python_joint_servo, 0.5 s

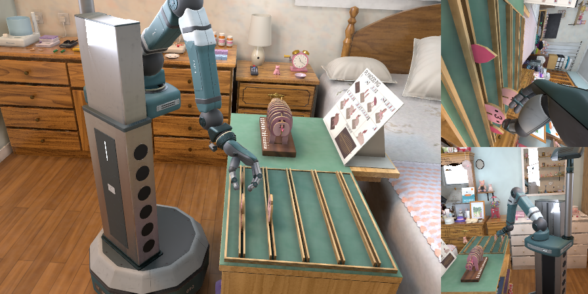R joints 98 41 124 -44 -64, -41 -554 90, -61 -47 -63, 62 -79 -1, 24, tips 15 27 124, 21 67 125, 5 66 125. Torso joints 591. Base. Camera -751 -1067 706, 66 57 -49, 66 -75 3
arm.servo_j([1.709, 0.709, 2.173, -0.776, -1.120])
arm.gripper.move(0.024)
arm.move_thumb(0.015, 0.027, 0.124)
arm.move_index(0.021, 0.067, 0.125)
arm.move_middle(0.005, 0.066, 0.125)
torso.move(0.591)
base.move(0.000, 0.000, 0.000)

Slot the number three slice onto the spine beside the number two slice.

arm.servo_j([1.708, 0.772, 2.156, -0.831, -1.120])
arm.gripper.move(0.015)
arm.move_thumb(0.015, 0.032, 0.124)
arm.move_index(0.021, 0.064, 0.125)
arm.move_middle(0.005, 0.062, 0.125)
